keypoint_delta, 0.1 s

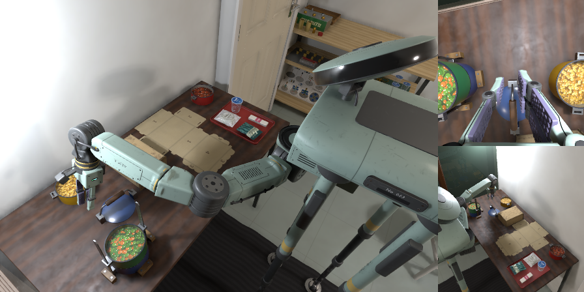R -352 787 481, -16 96 -25, -72 6 70, 24. Base. Camera 925, 6 72 69, 100 -8 0

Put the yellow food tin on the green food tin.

R469508522489503511499501520 B500500500
